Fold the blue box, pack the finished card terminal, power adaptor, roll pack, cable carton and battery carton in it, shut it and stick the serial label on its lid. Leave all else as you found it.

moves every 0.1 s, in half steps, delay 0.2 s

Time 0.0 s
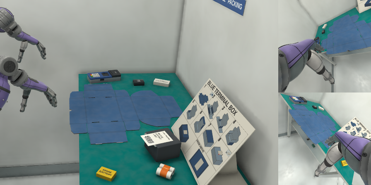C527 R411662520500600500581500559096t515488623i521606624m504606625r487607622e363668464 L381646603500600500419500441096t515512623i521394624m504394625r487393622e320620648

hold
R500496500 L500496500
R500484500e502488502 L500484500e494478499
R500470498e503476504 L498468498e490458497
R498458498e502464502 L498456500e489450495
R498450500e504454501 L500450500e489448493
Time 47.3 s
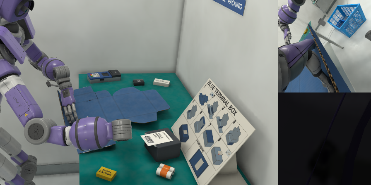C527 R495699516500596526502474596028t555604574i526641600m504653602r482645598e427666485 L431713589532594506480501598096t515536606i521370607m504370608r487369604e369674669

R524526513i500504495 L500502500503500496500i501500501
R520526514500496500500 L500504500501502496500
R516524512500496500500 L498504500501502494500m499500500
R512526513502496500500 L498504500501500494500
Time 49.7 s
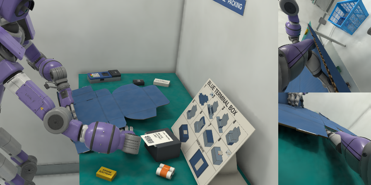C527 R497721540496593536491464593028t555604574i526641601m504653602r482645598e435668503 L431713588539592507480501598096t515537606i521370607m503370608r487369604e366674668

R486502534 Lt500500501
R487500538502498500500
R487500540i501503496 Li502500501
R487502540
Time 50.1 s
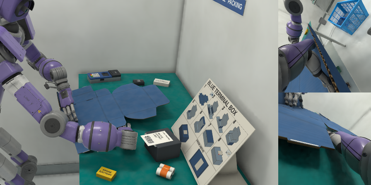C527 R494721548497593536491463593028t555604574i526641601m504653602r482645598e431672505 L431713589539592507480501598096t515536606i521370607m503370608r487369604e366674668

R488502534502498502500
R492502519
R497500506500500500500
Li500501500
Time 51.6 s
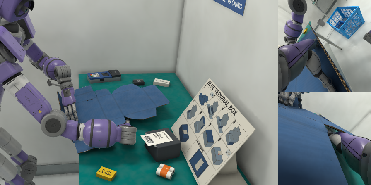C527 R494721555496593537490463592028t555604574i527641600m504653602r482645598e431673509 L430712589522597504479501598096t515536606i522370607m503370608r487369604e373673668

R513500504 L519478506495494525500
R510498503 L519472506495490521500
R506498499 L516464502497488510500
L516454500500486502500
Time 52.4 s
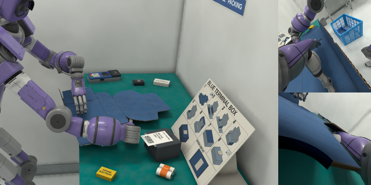C527 R497721556496593537490463592028t555604574i527641600m504653602r482645598e435670511 L437698589500600500464500593096t515536606i521371607m504370608r487369604e386670667

L507472495500482500500
L503486496500478500500
L499494492500474500500
L496496488500472500500
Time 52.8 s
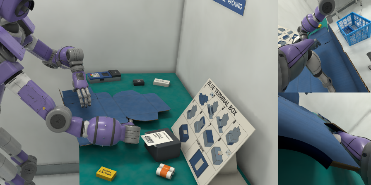C527 R497721556496593537490463592028t555604574i527641600m504653602r482645598e435670511 L439690588500600500452500588096t515536606i521371607m504370608r487369604e389670665

L496498486500472500500
L494498487500470500500
L494496485500470500500
L492496483500472500500
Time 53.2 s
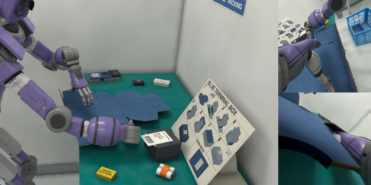C527 R497721556496593537490463592028t555604574i527641600m504653602r482645598e434670511 L438689586499600500435500576096t515536606i521371607m504370608r487369604e388673661

L492496483502472500500
L492498485502470500500
L492498483500470500500
L492500485500472500500
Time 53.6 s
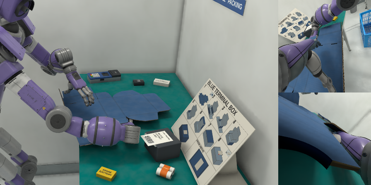C527 R497721556496593537490463592028t555604574i527641600m504653602r482645598e435670511 L437688582499600500419499559096t515536606i521371607m504370608r487369604e390677655

L492500485500472500500
L492498485502470500500
L494500487502470500500
L497502490500474500500
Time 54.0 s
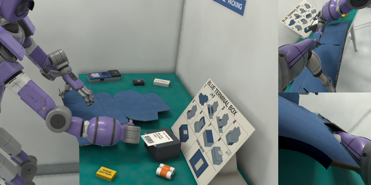C527 R497721556496593537490463592028t555604574i527641600m504653602r482645598e435670511 L435688579499600500407499536096t515536606i521371607m504370608r487369604e391681646

L499508492500480500500
L499516494502486500500
L499530494502490502500
L497546494500494502500
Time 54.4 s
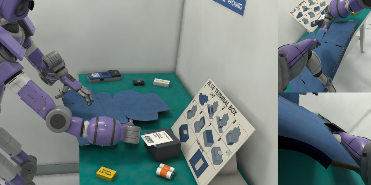C527 R497721556496593537490463592028t555604574i527641600m504653602r482645598e435670511 L434689577499600500402499522096t515536606i521371607m504370608r487369604e390684641

L500554498500494502500
L500554500500494502500e474506514
L500534500
Ri500500499 L500512500
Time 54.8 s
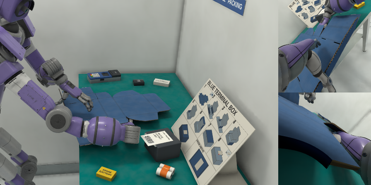C527 R497721556496593537490463592028t555604574i527641600m504653602r482645598e435670511 L434699576498600501401498516096t515536606i521371607m504370608r487369604e385686642

hold
hold
R500492500i500504495
R498486500
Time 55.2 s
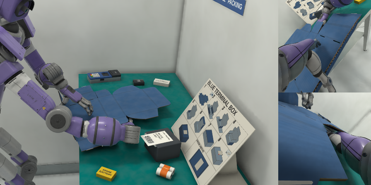C527 R497721556496593537490463592027t555604574i526639603m504653602r482645598e435670511 L434702576497600501401497516096t515536606i521371607m504370608r487369604e384686642

R498482498
R500482500
R502482500
R500486500
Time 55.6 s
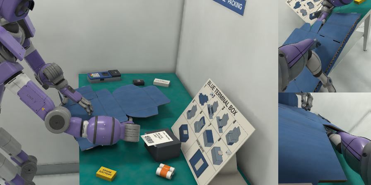C527 R496718556496593537490463592028t555604574i526640601m504653602r482645598e434671510 L434702576497600500401497516096t515536606i521371607m504370608r487369604e384686642

R500490500
hold
hold
hold
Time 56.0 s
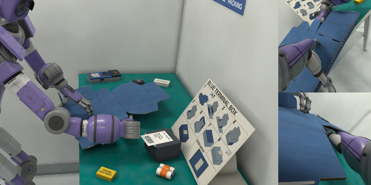C527 R497715556496593537490463592028t555604574i526640601m504653602r482645598e433671509 L434702576498600500401497516096t515536606i521371607m504370608r487369604e384686642

Rt499498504
Lt500500499
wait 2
Rt500500501
Lt500499501
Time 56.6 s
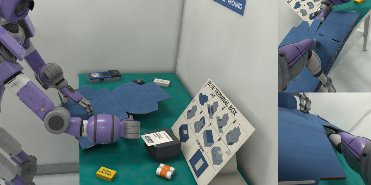C527 R497715556496593537490463592030t554602578i526641601m504653602r482645598e433671509 L434702576498600500401497516096t515537605i521371607m504370608r487369604e384686642

hold
Rt499499502
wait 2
R502496502501498490500 L500506500
R506494501500498482500 L502514500
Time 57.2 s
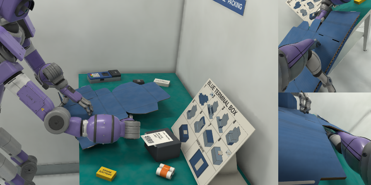C527 R497715556496593537490463592031t554601580i526641601m504653602r482645598e433671509 L434702576498600500401497516096t515536606i521371607m504370608r487369604e384686642

R508492501499498480500 L502518500
R508492501499496478500 L502518500
R508492501499496480500 L502516500t500500501
R508492501499496480500 L502518502
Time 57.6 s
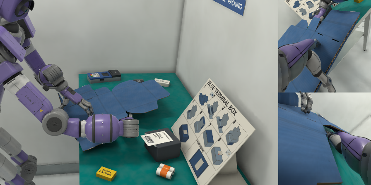C527 R498714557507593537484464592031t554601581i526641601m504653602r482645598e431673508 L434705576497600500401497516096t515536606i521371607m504370608r487369604e382686643

R508490501499496478500 L502524502500498500500m501500501
R508490501499496480500 L503530504
R510492503499496480500 L505534505
R510492503499496480500 L507540505
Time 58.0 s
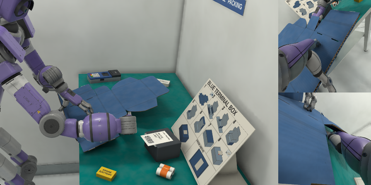C527 R500712557520591537475469592031t554601581i526641601m504653602r482645598e429674507 L434706576500600500401500515096t516537607i521371607m503369606r487369604e381687643

R509490505499496480500 L509544505t498499500m501502504
R509490505499496480500 L511550507m502503506
R506506499501500506500 L506502499500500502500m502504507r500501501
Lt497498501m502505508r501502502
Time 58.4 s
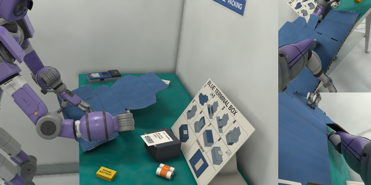C527 R502708557535586537467474591031t554601581i526641601m504652603r482645598e426676506 L434707575503600499401503515096t517537606i521371607m503367604r487368604e379687644

R504504499 Lt497498501m501505505r500501501
Lm501501501
hold
hold
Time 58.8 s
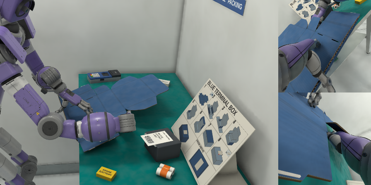C527 R502710557529588537470472591031t554601581i526641600m504653602r482645598e428675506 L434706575504600499401504515096t514536606i521371607m504370610r487370605e380687643

L494498503t500498501
L488488502t501498502m500501501
L486478502m500500499
L486470502t501500500m499499498
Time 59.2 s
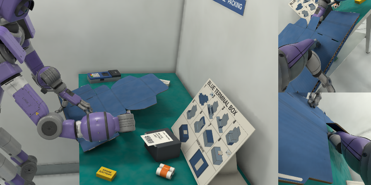C527 R502710557529588537470472591031t554601581i526641600m504653602r482645598e427676506 L434705576502600500401502515096t514535606i521371607m505371610r487370605e380687643

L494470501505502507500t501501499
L500472500508504517500
L504470499511506521500e554488469
L502470498511506519500t500501500e562480478
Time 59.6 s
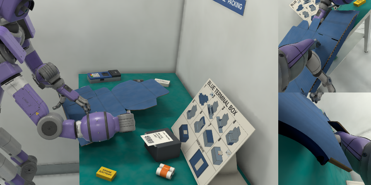C527 R502710557529588537470472591031t554601581i526641600m504653602r482645598e427675506 L431699576498600502401498516096t515535607i521371607m504370609r487370605e384687639

L503472492508508515500e600438521
L502480500508504515500e616404555
L503484510508500515500e586420539
L503488508506500511500
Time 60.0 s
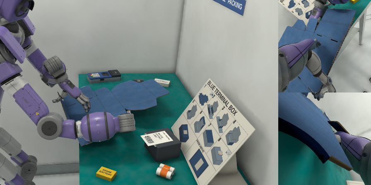C527 R502710557529588537470472591031t554601581i526641600m504653602r482645598e427675506 L431693575486599509403484520096t515536607i521371607m504370608r487370605e404674642

hold
hold
hold
hold
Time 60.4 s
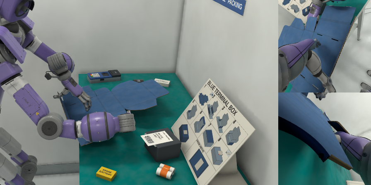C527 R502710557529588537470472591031t554601581i526641600m504653602r482645598e427675506 L431691577479597513405477519096t515536607i521371607m504370608r487370605e409670643

Lt517489507i501498499m500498500
Lt547462510i503493496m500494501r499497499
Lt565428498i505491494m500484498r498492497
Lt551402475i505489492m500480493r496491496
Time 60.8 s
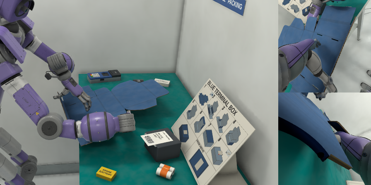C527 R502710557529588537470472591031t554601581i526641600m504653602r482645598e427675506 L432691577480597512405477519096t533526614i522368606m504367609r487369605e409670643

Lt507398460i503494495m500487496r496492496
Lt477425465i501496496
Lt472461483m500499500
Lt483488497m500498498r500498499
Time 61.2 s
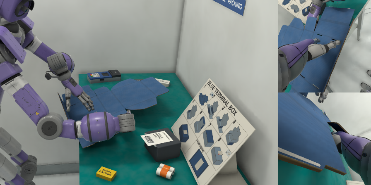C527 R502710557529588537470472591031t554601581i526641600m504653602r482645598e427675506 L432691577479597512405477519036t569404576i526358598m504349604r483358600e409670643

Lt491496500r500498498
Lr500498498
L499504504t497498499e502492512
L495512511500502500500
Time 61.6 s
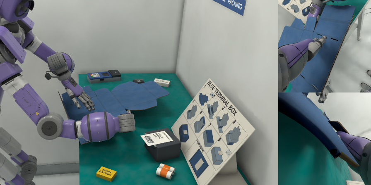C527 R502710557529588537470472591031t554601581i526641600m504653602r482645598e427675506 L432691577480597512405477519030t557397575i526357597m504347602r482356598e409670643

L496516517502504498500e494488529
L496520517502506498500e496486533
L498518514
Rt500500499 L498518512500504500500
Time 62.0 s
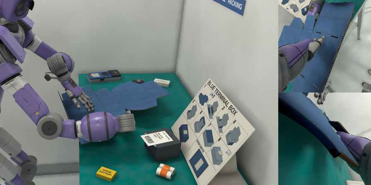C527 R502710557529588537470472591031t554601581i526641600m504653602r482645598e427675506 L431695580481597514405478522029t556396574i526357597m504347602r482356598e408667649

L499518510502506500500
L501518508502504498500
R503502508t501501499 L499520504502502498500
R507504519500498498500 L498520502
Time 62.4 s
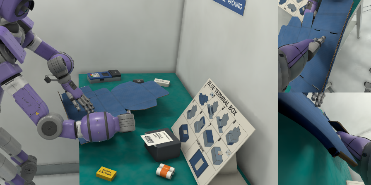C527 R502710557529588537470472591031t554601580i526641600m504653602r482645598e427675506 L431699582483597516405479525029t556396574i526357597m504347602r482356598e406667653

R508504527502496498500 L498520500
R508502529502494500500t499499502 L500520500
R508502529502494500500 L500518500m501500501
R507502525500496498500 L498514500
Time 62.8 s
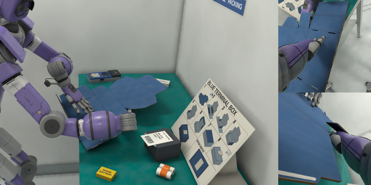C527 R504711563529587539466471590031t554601580i526641600m504653602r482644598e430674510 L431703582483597516405480525030t556396574i526357597m502345600r482356598e403669653

R507500521500496498500 L500512500m503502503
R504500518502494498500 L500512500m505502502e501496504
R504498512 L498514500m505502503
R503496508501496496500 L498514500501502506500m506502503
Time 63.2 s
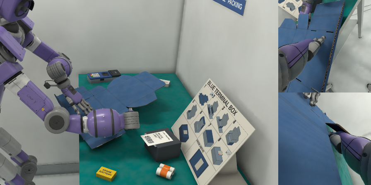C527 R505712567528587541463471588032t554600581i526641600m504653603r482644598e433672514 L431704582485598515405481525031t556396574i526357597m500343598r482356598e403669654

R503496506501498494500 L498514500m507504504
R503494504501498492500 L500516500m507505506
R503492504501498492500 L500516500m508505506
R500492502501498492500 L500516500m509506507
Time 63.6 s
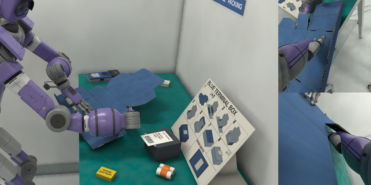C527 R506711568531585542460471587031t554600581i526641600m504652603r482644598e433672514 L431706582486598515405483525031t556396574i526357597m501342596r482356598e402669655

R500492502499500492500 L500516498m509507508
R500492502499500492500 L498518498m510508509
R500490502501498492500 L498518498
R500488502501498490500 L498518498m511509510
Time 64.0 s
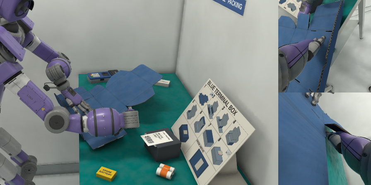C527 R506710568536583542459473587031t554600581i526642600m504652604r482644599e432673513 L431707582488598515404484524031t556396574i526357597m501342596r482356598e401670655

R500488502501498490500t498498504i500501499 L498520498m512509511
R498486502501498492500 L498522500m512510511
R498488502501498494500t497498504 L498522500m513511512
Rt496499504 Lm513512513
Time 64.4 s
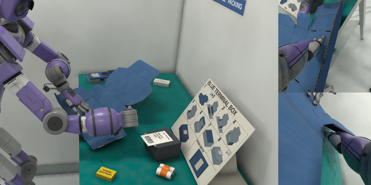C527 R506708568540581544456475586033t552599584i526642599m504651605r482644599e430674513 L431708582489598514404486524031t556396574i526357597m501342595r482356598e400670655

Rm499503497 Lm513512513
Lm514513514
Lm514514515
hold
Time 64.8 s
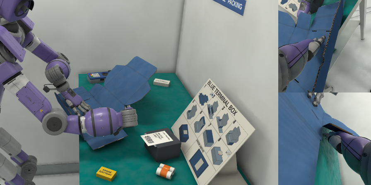C527 R506708568541580544455476586035t548598588i526642599m504653603r482644599e430674512 L432708582490598514404486524031t556396574i526357597m503343596r482356598e400670655

Rm500500499
Rm501500500 Lm513516516
R501494504500500498500 Lm513517516
R503490508501496494500m500503497 Lm513517517
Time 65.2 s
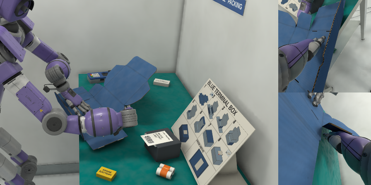C527 R506708568541580544455476586034t548597588i526642599m505651605r483644599e430674512 L432708582490598514404487523031t556396574i526357597m503343598r482356598e400670655

R504488512501492490500 L494520501m513518517
R506488511500492488500 L494522501m514518517
R506488511500492488500 L494524499m513519518
R503486510501492490500 Lm513520518
